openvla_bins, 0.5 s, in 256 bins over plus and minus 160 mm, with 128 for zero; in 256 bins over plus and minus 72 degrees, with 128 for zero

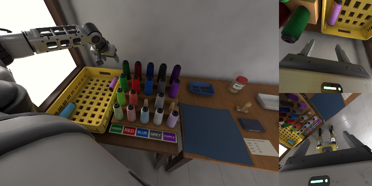R 260 -121 128, 0 67 74, 83 42 -37, 110. L -165 -195 634, 11 19 98, -97 -18 15, 69. Base. Head 34 48. Camera 585, 0 -67 -74

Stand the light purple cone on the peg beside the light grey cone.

128 128 128 128 128 128 255 100 190 187 122 130 131 161 128 128 128 128 128
